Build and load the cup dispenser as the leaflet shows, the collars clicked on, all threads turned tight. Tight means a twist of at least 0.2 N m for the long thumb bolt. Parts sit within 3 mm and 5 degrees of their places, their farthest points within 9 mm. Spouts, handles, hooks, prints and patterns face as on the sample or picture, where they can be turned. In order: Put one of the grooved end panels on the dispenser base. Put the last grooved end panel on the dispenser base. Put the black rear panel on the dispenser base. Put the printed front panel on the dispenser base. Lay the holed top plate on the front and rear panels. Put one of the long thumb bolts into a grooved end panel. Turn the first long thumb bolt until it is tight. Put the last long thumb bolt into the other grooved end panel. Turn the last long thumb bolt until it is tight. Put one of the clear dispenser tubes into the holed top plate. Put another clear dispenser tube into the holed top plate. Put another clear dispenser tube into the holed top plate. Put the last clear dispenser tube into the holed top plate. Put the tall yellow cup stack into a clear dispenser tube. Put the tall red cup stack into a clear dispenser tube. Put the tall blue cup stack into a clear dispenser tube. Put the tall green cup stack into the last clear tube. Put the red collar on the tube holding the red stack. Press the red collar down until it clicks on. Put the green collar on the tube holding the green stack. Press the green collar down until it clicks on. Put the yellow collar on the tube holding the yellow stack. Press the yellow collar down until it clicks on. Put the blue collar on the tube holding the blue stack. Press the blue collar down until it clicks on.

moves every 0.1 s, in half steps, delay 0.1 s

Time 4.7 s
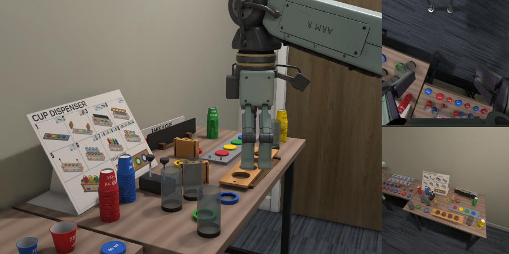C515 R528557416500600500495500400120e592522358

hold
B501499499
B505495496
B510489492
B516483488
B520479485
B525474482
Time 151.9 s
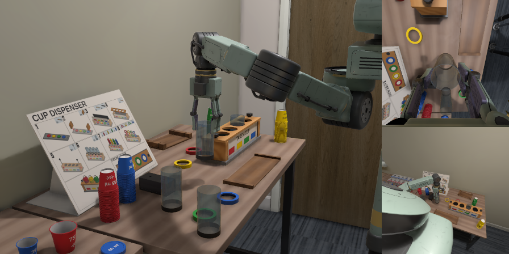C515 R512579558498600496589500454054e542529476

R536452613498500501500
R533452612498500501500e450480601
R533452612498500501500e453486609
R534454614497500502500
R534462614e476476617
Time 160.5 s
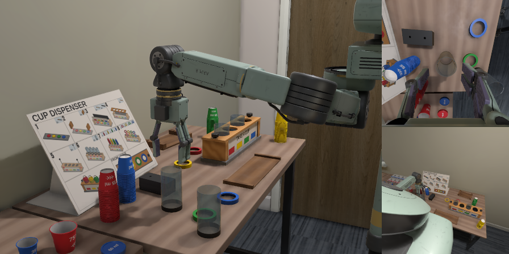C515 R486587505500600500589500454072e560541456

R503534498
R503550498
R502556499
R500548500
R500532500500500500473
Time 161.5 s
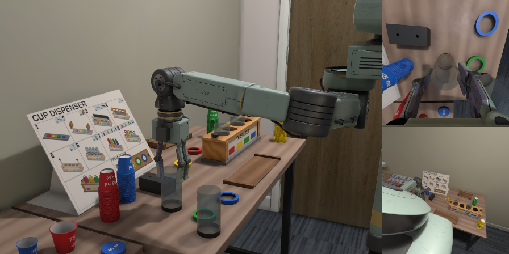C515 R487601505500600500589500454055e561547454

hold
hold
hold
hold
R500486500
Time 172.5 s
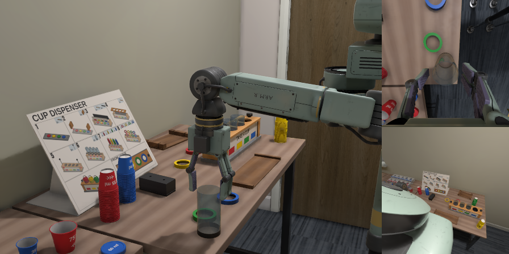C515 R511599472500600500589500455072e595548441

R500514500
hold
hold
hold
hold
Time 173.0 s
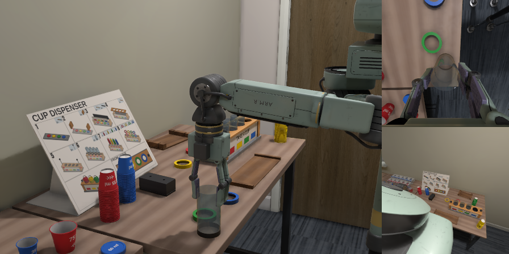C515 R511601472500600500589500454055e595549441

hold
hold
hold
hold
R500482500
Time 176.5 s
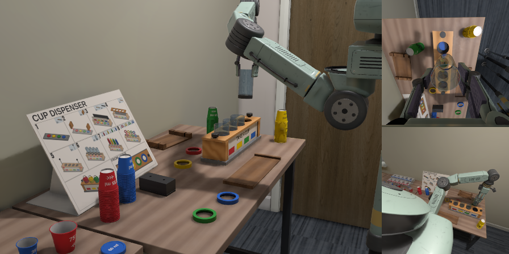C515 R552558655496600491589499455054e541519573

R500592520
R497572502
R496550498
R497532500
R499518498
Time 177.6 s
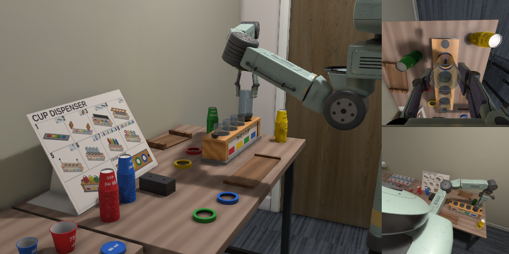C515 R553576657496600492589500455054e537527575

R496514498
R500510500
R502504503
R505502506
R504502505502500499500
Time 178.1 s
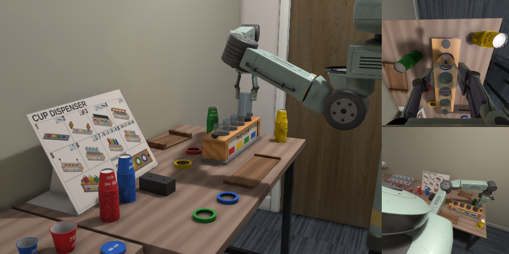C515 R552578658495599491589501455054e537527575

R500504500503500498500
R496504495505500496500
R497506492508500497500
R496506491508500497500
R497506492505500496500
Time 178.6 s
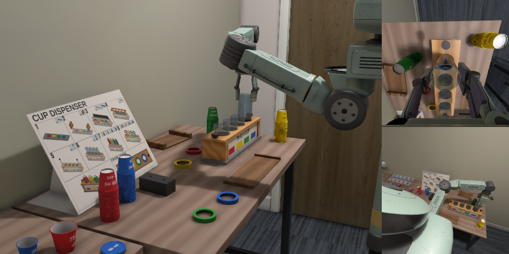C515 R552580656497600496589501455054e534528571

R498504497503500498500
hold
R500500500
hold
R499502498
R498510497502500499500
R498524497505500496500
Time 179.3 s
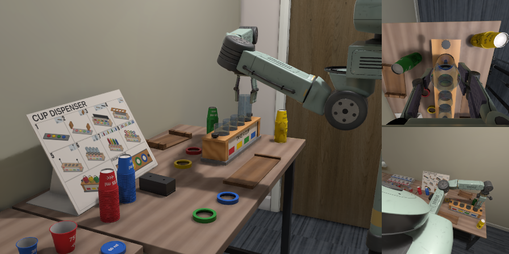C515 R552581656498600498589501455054e533529569

R498548497
R499564498
R500562500
R500550500
R500532500
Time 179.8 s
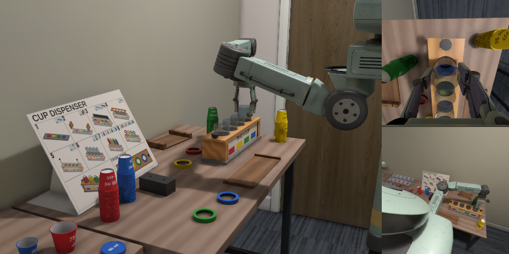C515 R551594655500600500589500455054e530536568

R500520500
hold
R500504500
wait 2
R500504500500500500510
R500504500500500500509
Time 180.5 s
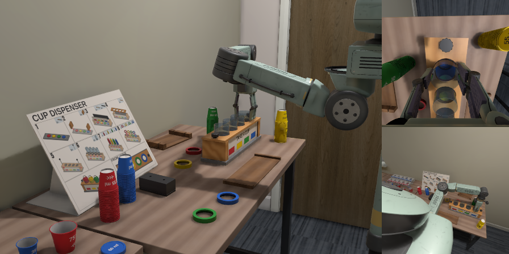C515 R551597655500600500589500455054e529537568

hold
hold
hold
hold
R500486500
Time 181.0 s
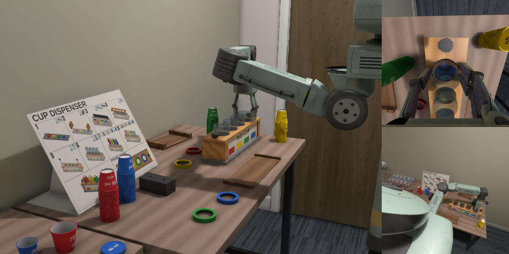C515 R551598655500600500589500455063e529537568

R500468500
R506444501500496500500
R516430501500486500493
R543446501500460500500
R570476501500434500500e514490519
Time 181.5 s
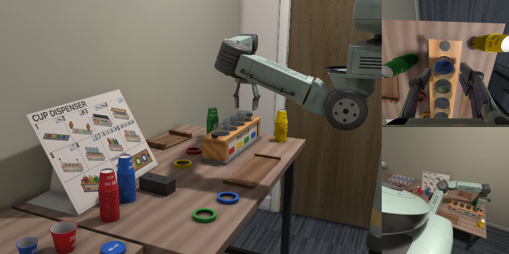C515 R555585655500600500594500467060e532530568

R586494502500418500500e516496525
R587498500500416500500e517502530
R587496500500416500500e518502531
R583498501499418498500e521498532
R573498501499426498500e518506531
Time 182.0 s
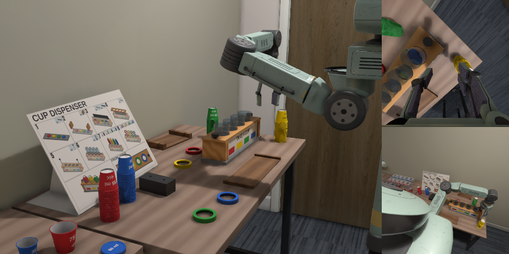C515 R578584656499600500591501540056e537530576

R563498501500438500500e516508528
R543498501500460500500
R530498500502478499500
R514500499
R504500499
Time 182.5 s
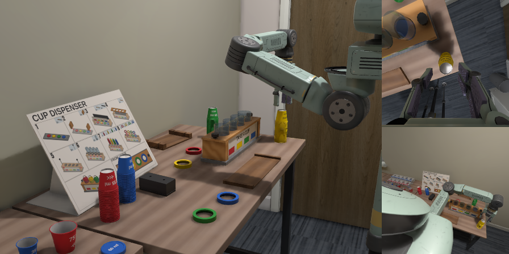C515 R589583656500600500573500568056e540530580

R500500500499500498500
hold
hold
R500512500
R498528501
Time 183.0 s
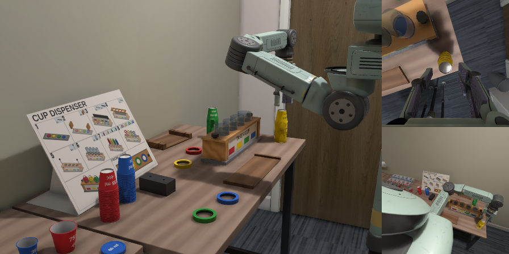C515 R589584656500600500573500568056e540530580

R498542501
R500546500
R500538500
R500526500501500502482
hold
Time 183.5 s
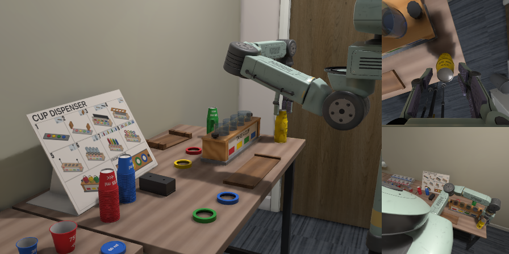C515 R589594656500600500573500568056e538534581

R500504500500500500500
hold
hold
hold
hold
hold
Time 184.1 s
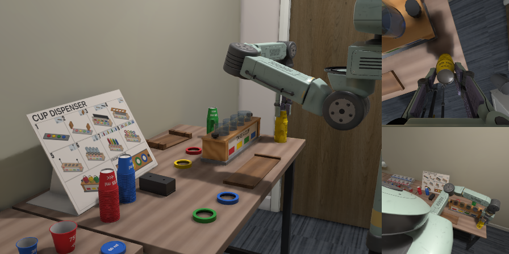C515 R589595656500600500573500568039e538535581

R500482500
R500460500
R500424500
R498396497500502500500
R482380489498516501500
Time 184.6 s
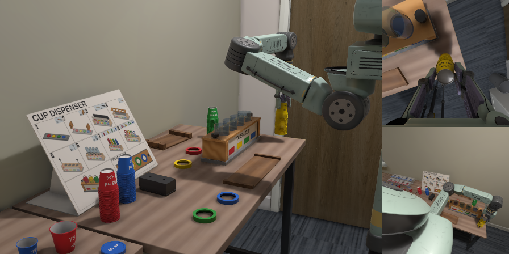C515 R589580656500600500573500568039e540528580

R461382477497532502500
R430412459496554501500
R405446445494570502500
R387472437491578502500
R380484432491580502500e450532435
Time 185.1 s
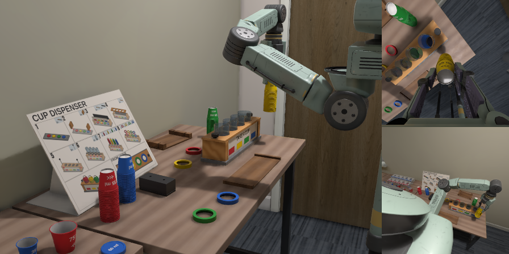C515 R569559644498600497597503523039e535524568

R382490430490578500500e459516424
R380492432490578500500e469504424
R395494438492570499500e481494430
R409496447492560499500e487492438
R436506463494540499500e490498460
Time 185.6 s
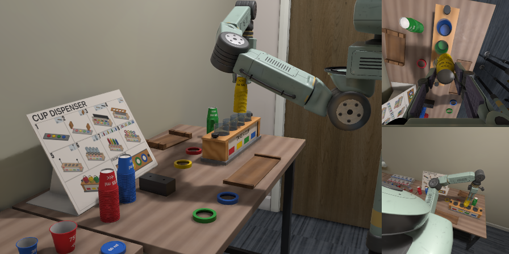C515 R540557628495600492591501459039e527526549

R465516479496522501500
R484522492
R494520499498504501500
hold
R500504500
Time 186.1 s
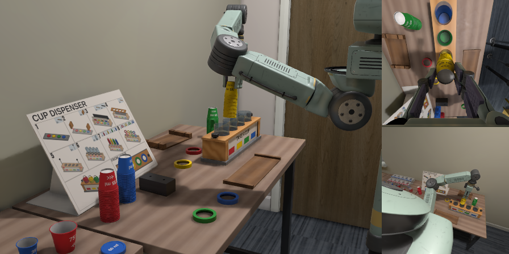C515 R536561625494599491586500449039e525528546

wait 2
R502502499
R503504498502500499500
R502508499
R500508500
R500508500
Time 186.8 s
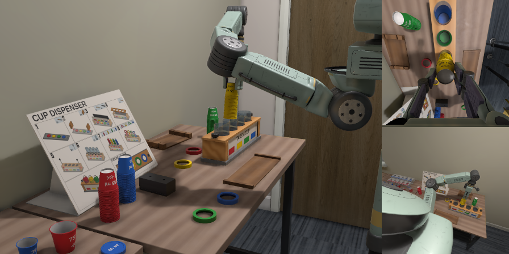C515 R536562625495599491586500450039e525529545

R500508500
R502506503
R504504505
R502502503502500499500
R499504498503500498500
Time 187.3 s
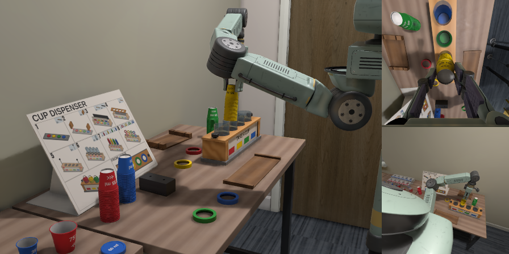C515 R536564625495599491586500449039e525529545

R495506494505500496500
R494506492506500495500
R495506489508500494500e494504472
R496506491506500495500e497498472
hold
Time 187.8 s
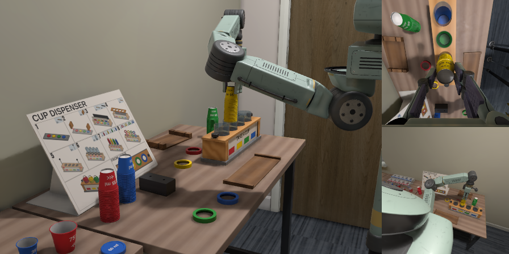C515 R535565623499600497586500449039e523531539

R499500498
hold
hold
R499510498504500499500
R496524495506498498500
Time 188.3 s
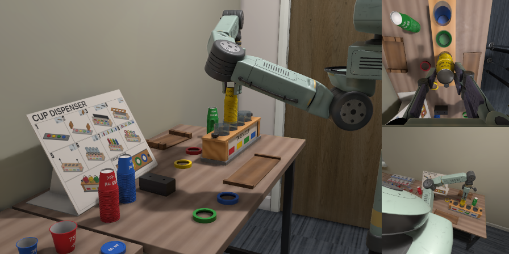C515 R535566623499600499586500449039e523531538

R496546495
R499566498502498499500
R500578500500498500500
R500580500
R500560500500498500500
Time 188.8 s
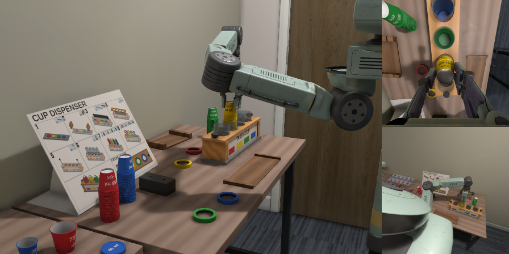C515 R534583622500600500587500451039e520540535

R500538500
R500522500
R500512500
R500506500
hold
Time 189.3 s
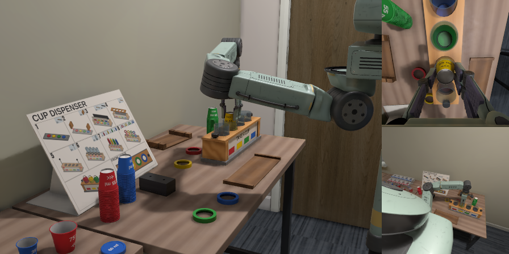C515 R534589622500600500588500452039e519543534

hold
R500502500500500500508
hold
hold
hold
hold
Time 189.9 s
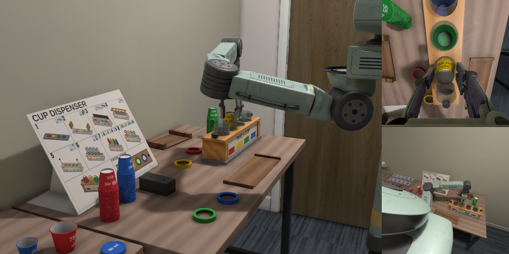C515 R534589622500600500588500452048e519543534

hold
R500482500
R499462498500500500509
R493432490500498500500
R483416473499494498500
R459438438500488500500
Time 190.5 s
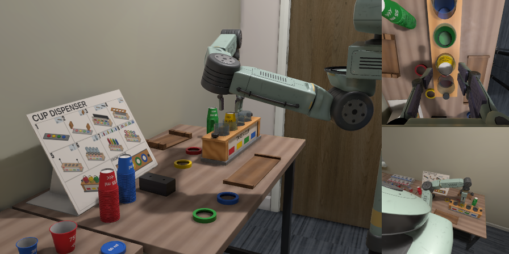C515 R533577620500600500588500453057e521537533

R437478405500480500500e511476397
R427504387500476500500e518482383
R427508387499474498500e522494387
R427510387499474498500e521510397
R426510388498472501500e525516405
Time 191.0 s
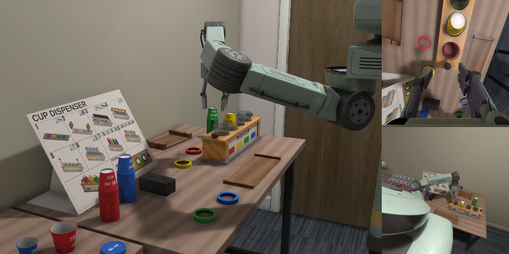C515 R515575592501600501596500473057e525534504

R424510387498472501500
R428508389500474500500
R428508389498474501500e544484425
R427508390497474500500e544478438
R426508388498472501500e537494446
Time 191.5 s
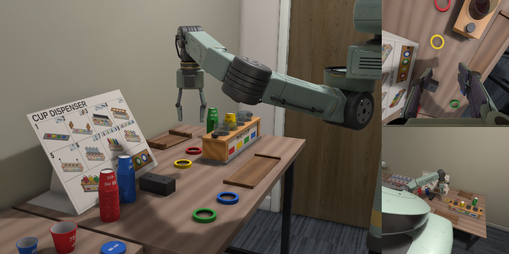C515 R495577562500600500600500498057e535535483

R426510388500472500500
R427510387498474501500
R430508390498474501500
R424508387498472501500
R424508387498472501500
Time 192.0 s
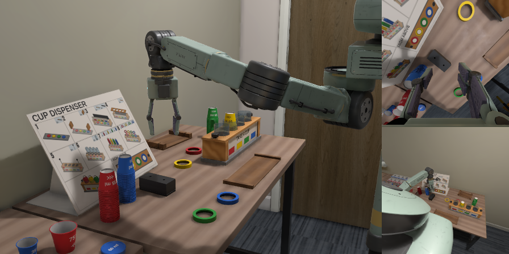C515 R475580532501600501597499523057e541538473

R427510390498474501500
R428508392498474501500
R427508390498474501500
R427508394500474503500
R437508407500480503500
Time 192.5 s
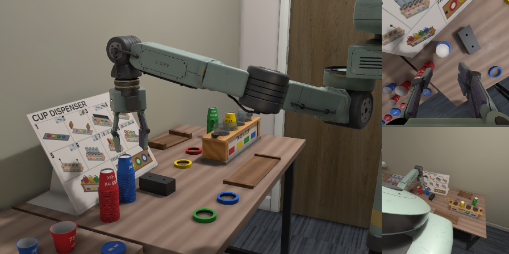C515 R456582502501600501589499546057e540540474

R447506425498486501500
R463504450
R477502472497498502500
R487502489
R496500501
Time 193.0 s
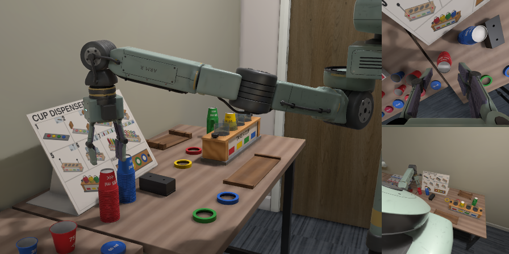C515 R448583489500600500586500552057e535541479

hold
hold
R500512500
R499528498501498502500
R499542498
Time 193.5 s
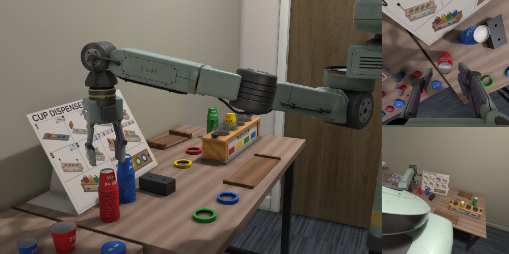C515 R448586489500600500585501552057e536542478

R500548500
R498540501
R500528500500500500481
R500514500
hold
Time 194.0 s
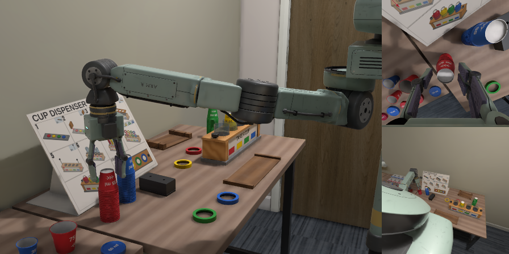C515 R447595489499600500585500552053e536546476

hold
hold
hold
hold
hold
R500482500
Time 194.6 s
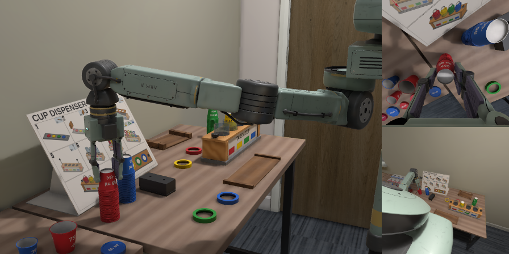C515 R447594489499600500585500552039e536546476

R506466505500502500500
R532454524500508500500
R563450545500514500500
R585450562498520501500
R595454572497526500500
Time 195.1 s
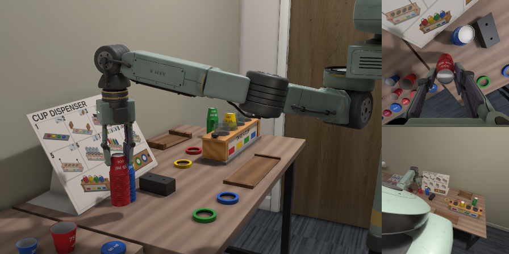C515 R459583498498600499590502544039e543540470

R598458579497528500500
R593460583499528498500
R588462589499530498500
R583466596499530498500
R577470605499530498500
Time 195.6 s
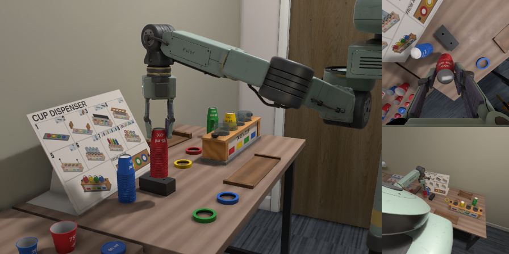C515 R483573521497600497598504519039e551533465

R571472607499528498500
R566474613498528497500
R561476617496530498500
R556480617497530500500
R559480621499530498500
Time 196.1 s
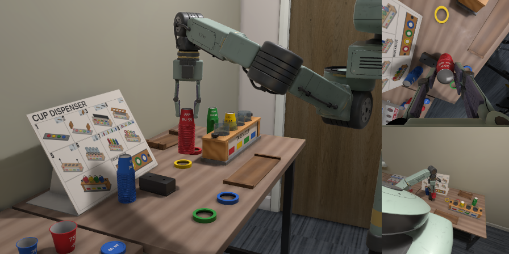C515 R499566550496600494600504492039e544526476

R558478619499528498500
R555480616497528500500
R555480619497530500500
R554480617499530498500
R555480616499528498500
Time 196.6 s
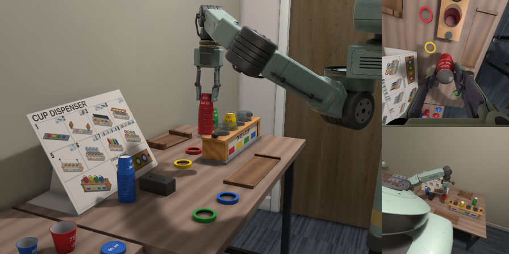C515 R515561582495600493594502465039e534519499

R554480611497526500500
R551482607497524500500
R541486589499518498500
R527500560500512500500
R516512533e486518532
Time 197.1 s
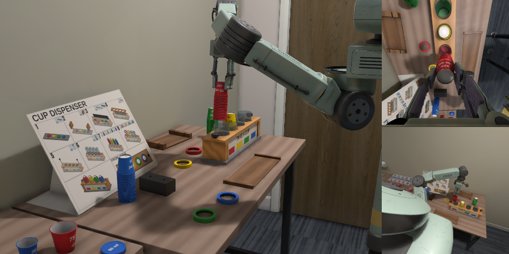C515 R526557606494599491586500449039e530515524

R507518512502502499500e481532514
R501518504502502499500e484530505
Re491518502
R499504498
hold
